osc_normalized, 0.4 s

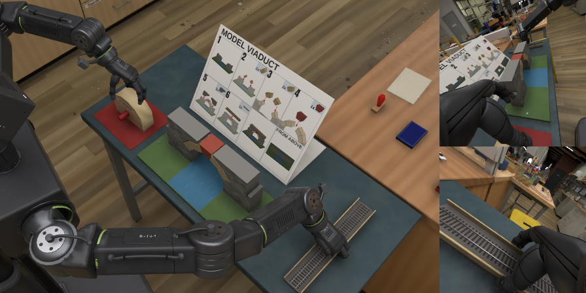R 665 -440 17, 17 3 -99, 21 -98 1, 53, tips 12 5 105, 20 71 105, 5 71 105, -9 34 53, -18 33 48. L 389 173 192, -22 -21 -95, -76 65 4, 66, tips 12 0 105, 20 -79 105, 6 -79 106, -8 -34 56, -18 -32 50. Base. Camera 160 -697 1177, 30 49 -82, 84 -54 -1

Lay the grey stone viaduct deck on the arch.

[0.008, 0.004, 0.080, 0.011, -0.004, 0.015, 0.05, -0.001, 0.012, -0.007, 0.000, -0.020, -0.002, 0.003, -0.019, -0.002, 0.000, 0.000, -0.008, -0.001, 0.002, -0.015, -0.086, 0.063, -0.042, -0.079, 0.020, -0.195, -0.65, 0.000, 0.000, 0.000, 0.000, 0.000, 0.000, 0.000, 0.000, 0.000, 0.000, 0.000, 0.000, 0.000, 0.000, 0.000, 0.000, 0.000, 0.000]
